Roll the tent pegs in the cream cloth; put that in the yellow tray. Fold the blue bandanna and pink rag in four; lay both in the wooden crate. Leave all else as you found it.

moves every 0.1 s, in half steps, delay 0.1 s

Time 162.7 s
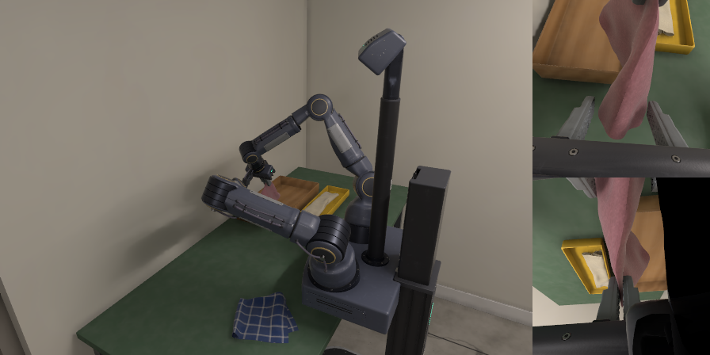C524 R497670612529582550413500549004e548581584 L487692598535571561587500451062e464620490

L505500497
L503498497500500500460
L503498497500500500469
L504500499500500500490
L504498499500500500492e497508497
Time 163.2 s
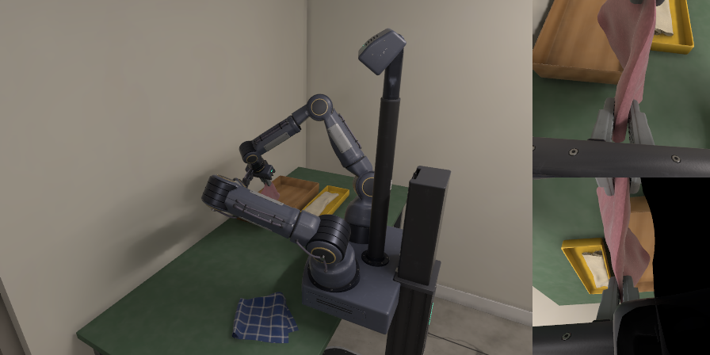C524 R497670612529582550413500549004e548581584 L487693598535571561587500450013e464619490

L503496497500500502493
L501498496500500502493
hold
hold
L502498499
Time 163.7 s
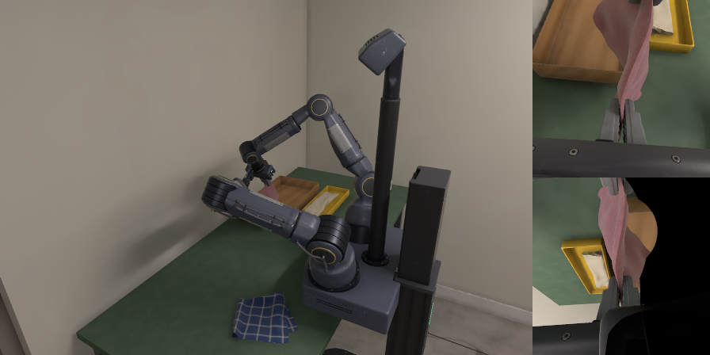C524 R497670612529582550413500549004e548581584 L487692598535571561587500450005e464620490

hold
hold
hold
hold
hold
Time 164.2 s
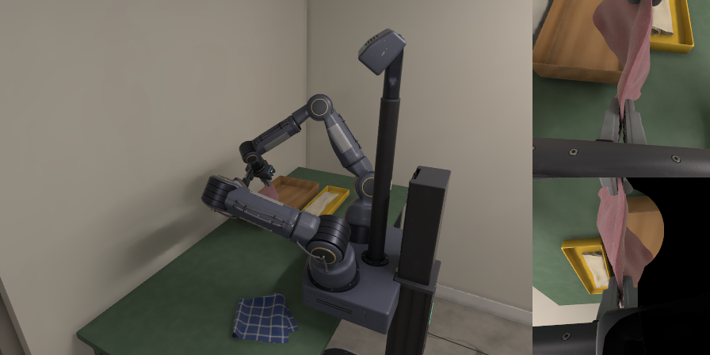C524 R497670612529582550413500549004e548581584 L487692598535571561587500451005e464619490

hold
hold
hold
hold
hold
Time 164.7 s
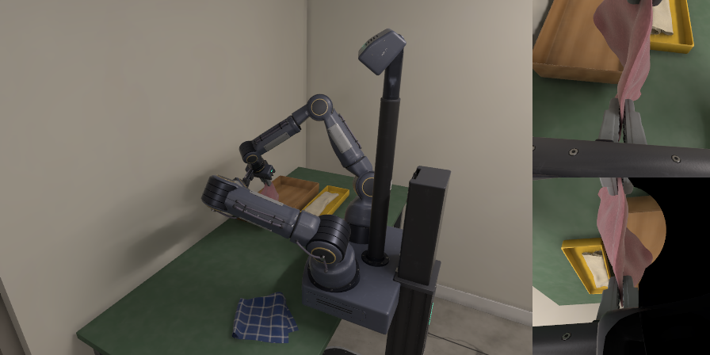C524 R497670612529582550413500549004e548581584 L487692598535571561587500451005e464619490

hold
R502500500495500503500 L501496496498500501500
R504502501490500506500 L501490494490500506500
R507508504481500512500 L500484492481500512500
R507512506473500516500 L499478487474500514500
R506512508467500519500 L498470483467500519500
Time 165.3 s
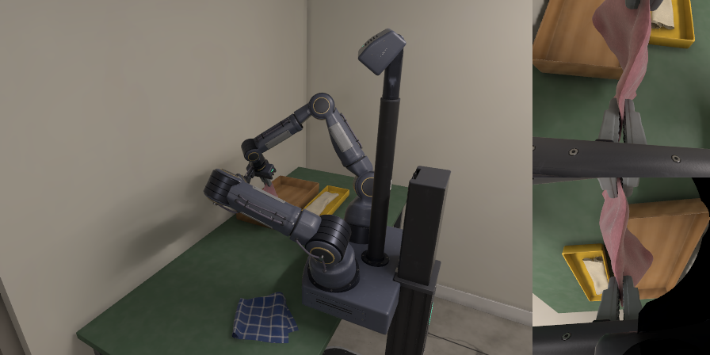C524 R498671612525587544413500549004e552580586 L487691597532577556587500450005e467614492

R505514505462500522500 L494468480462500522500
R506514508461502524500 L494466480459500523500
R506514508461500524500 L496466481461500524500
R505514505464500520500 L496468481464502522500
R505512503469500517500 L496474483469500517500
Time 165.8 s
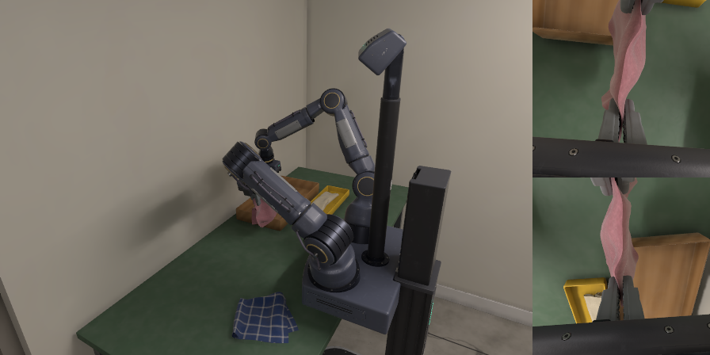C524 R499675614506599511413500550004e564580597 L486682592514596525587500451005e482598503

R503508503478500513500 L496482489479500511500
R503502503488500507500 L500490492488500507500
R502500499495500503500 L500494492
L499498494498500501500
hold
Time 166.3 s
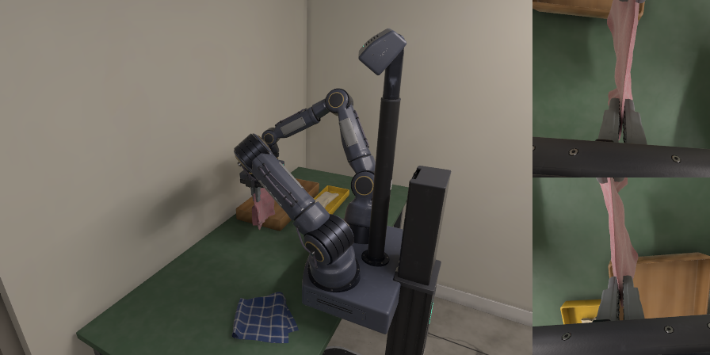C524 R499677615496600492413500549004e569581603 L485678590505600508587500450005e488596510

R502498500
hold
hold
hold
hold
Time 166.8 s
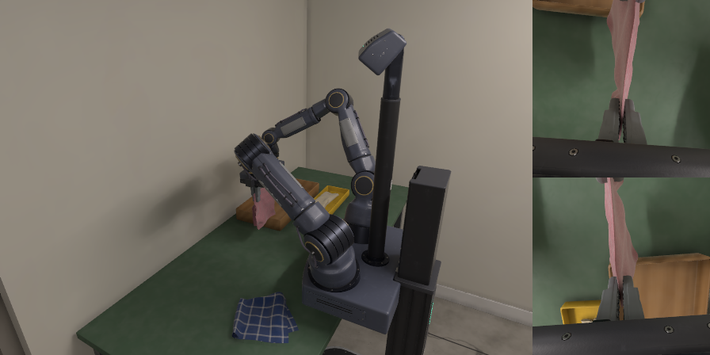C524 R499677615495600492413500549004e569581603 L485678589504600507587500450005e488596510

hold
hold
hold
hold
hold
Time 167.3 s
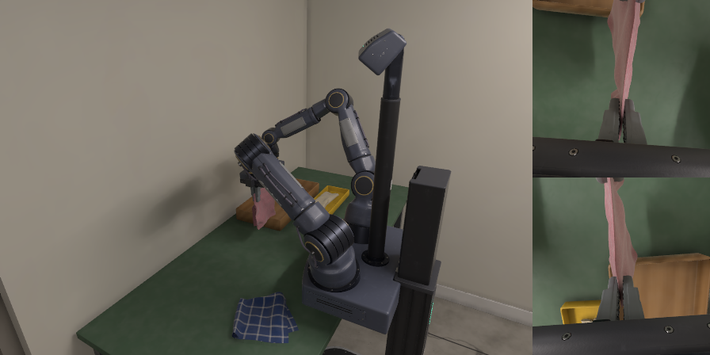C524 R499677615495600492413500549004e569581603 L485678589504600507587500450005e488596510

hold
hold
B500498500
B500491500
B500482500
B500472500
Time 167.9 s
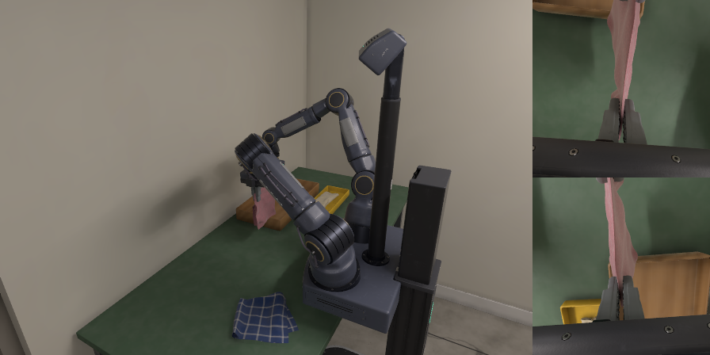C524 R500677617495600493413500549004e570581604 L486678591505600507587500450005e489596512

B499463499
B499454499
B500448499
L502498500 B500442499
B499438499
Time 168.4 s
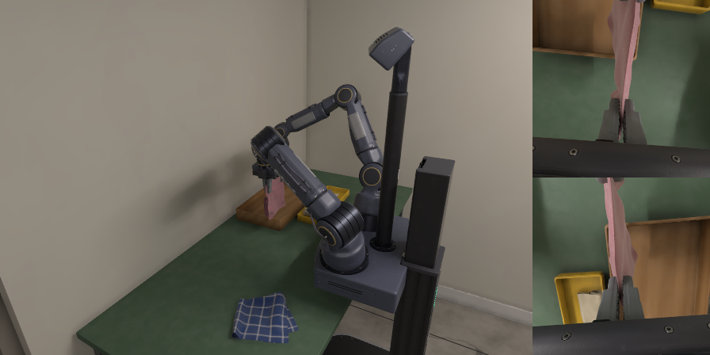C524 R513677638495600492413500550004e581581622 L499678612504600507587500450005e500596530

B499433499
B499434499
B499433499
B499434499
B500435499
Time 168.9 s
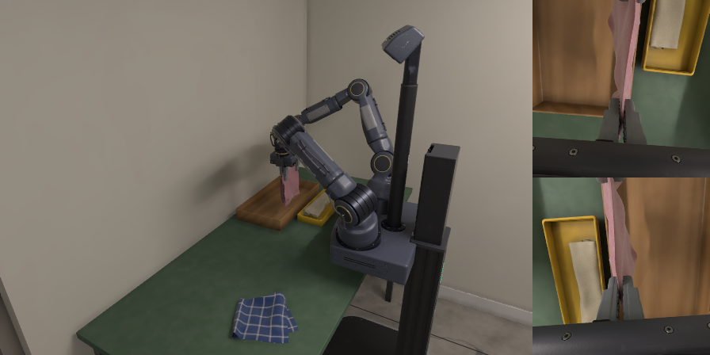C524 R532677669495600492413500550004e600581653 L518678644504600507586500450005e519596561

B500438499
B499444499
B499451499
B500459500
B500466500
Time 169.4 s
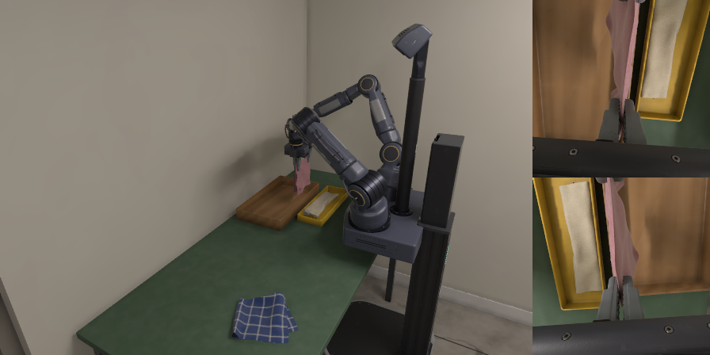C524 R549677696495600492414500550004e617581680 L534678670504600507586500449005e535596589

B500476500
B500485499
hold
hold
R501498496 L501498496 B500500500
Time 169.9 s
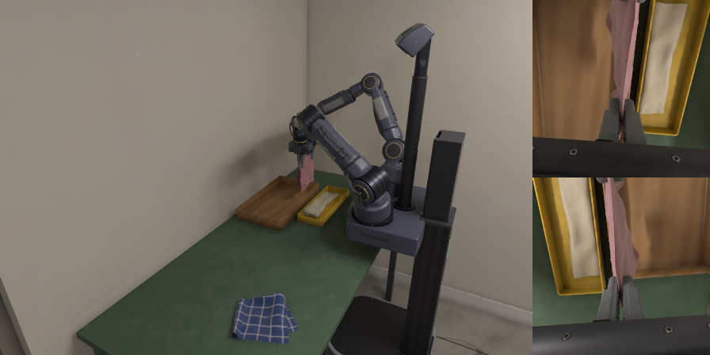C524 R554677704496600493414500550004e623581690 L539678678505600507586500449005e541596599

R502498499500500500500
hold
hold
hold
hold
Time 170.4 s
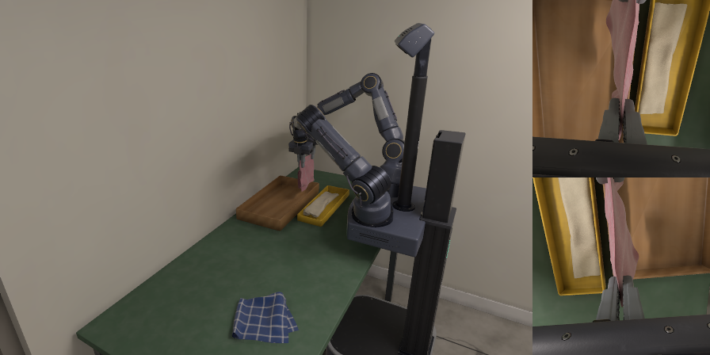C524 R554677704496600492414500550004e624581690 L539678679505600507586500449005e542596599

hold
hold
hold
hold
hold
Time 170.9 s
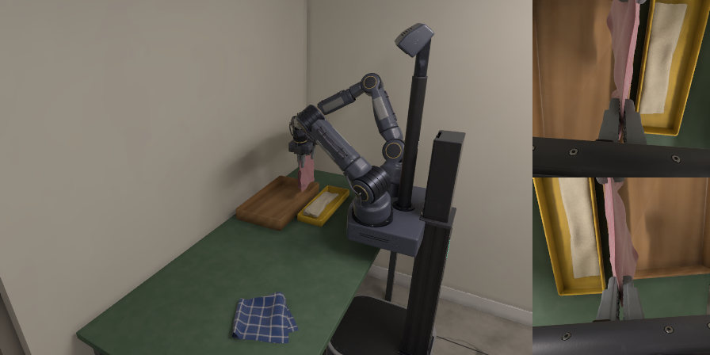C524 R554677704496600493414500550004e623581690 L539678678505600507586500449005e541596599

hold
hold
R500500498 L500500498
R498510501503500503500 L498508500501500502500
R497522503504500507500 L496520501504500507500
